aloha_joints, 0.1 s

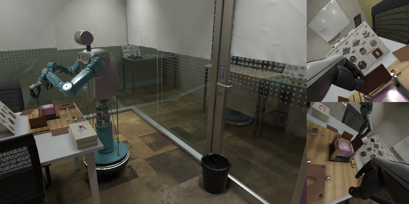R joints 21 53 -12 126 66 -77 -6, 418 -249 951, 0 0 -100, 71 71 0, 17, tips 15 24 124, 15 69 125, 6 44 74. L joints 61 13 -58 100 20 -96 63, 539 29 965, 4 -6 -100, -100 -4 -4, 0, tips 16 -39 125, 24 -52 126, 4 -55 125. Torso joints 318. Base. Camera 530 2005 1517, -45 -82 -34, -87 49 -2
[1.057, 0.227, -1.007, 1.752, 0.349, -1.675, 1.098, 0.00, 0.016, -0.039, 0.125, 0.024, -0.052, 0.126, 0.004, -0.055, 0.125, 0.375, 0.920, -0.217, 2.199, 1.151, -1.348, -0.100, 0.18, 0.015, 0.024, 0.124, 0.015, 0.069, 0.125, 0.006, 0.044, 0.074, 0.318, 0.000, 0.000, 0.000]

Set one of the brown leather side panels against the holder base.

[1.042, 0.231, -1.015, 1.745, 0.336, -1.654, 1.101, 0.00, 0.017, -0.059, 0.117, 0.020, -0.037, 0.119, 0.004, -0.049, 0.122, 0.375, 0.920, -0.218, 2.199, 1.150, -1.349, -0.100, 0.18, 0.015, 0.023, 0.124, 0.015, 0.069, 0.125, 0.006, 0.044, 0.075, 0.318, 0.000, 0.000, 0.000]
